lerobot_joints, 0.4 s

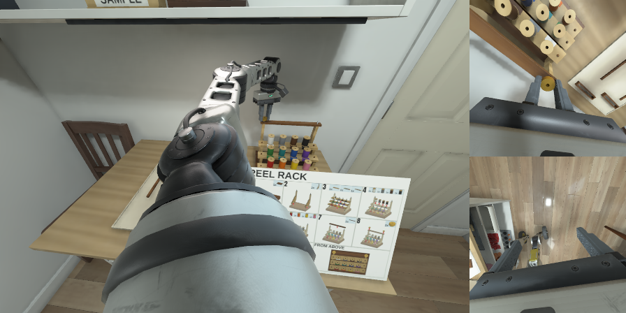R joints 100 71 -93 114 -84 95 -137, 386 -315 264, 0 0 -100, 0 -100 0, 110. L joints 109 80 -112 36 94 -91 -122, 307 729 240, 0 0 -100, -98 -22 0, 26. Torso joints 472. Base. Head 80 39. Camera 55 84 557, 13 77 -63, 98 -17 0
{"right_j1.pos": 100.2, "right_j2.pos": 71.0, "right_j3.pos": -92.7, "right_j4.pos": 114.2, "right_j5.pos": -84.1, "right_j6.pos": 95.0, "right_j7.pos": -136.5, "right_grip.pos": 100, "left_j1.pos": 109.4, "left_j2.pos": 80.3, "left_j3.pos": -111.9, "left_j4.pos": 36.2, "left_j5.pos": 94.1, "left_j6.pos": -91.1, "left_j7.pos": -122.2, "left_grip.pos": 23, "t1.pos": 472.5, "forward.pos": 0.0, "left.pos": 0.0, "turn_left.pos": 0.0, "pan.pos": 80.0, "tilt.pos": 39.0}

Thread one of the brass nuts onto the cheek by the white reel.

{"right_j1.pos": 100.2, "right_j2.pos": 70.9, "right_j3.pos": -92.7, "right_j4.pos": 114.2, "right_j5.pos": -84.1, "right_j6.pos": 95.0, "right_j7.pos": -136.5, "right_grip.pos": 100, "left_j1.pos": 107.5, "left_j2.pos": 80.1, "left_j3.pos": -109.3, "left_j4.pos": 35.7, "left_j5.pos": 93.3, "left_j6.pos": -91.2, "left_j7.pos": -149.5, "left_grip.pos": 14, "t1.pos": 472.4, "forward.pos": 0.0, "left.pos": 0.0, "turn_left.pos": 0.0, "pan.pos": 79.9, "tilt.pos": 39.0}
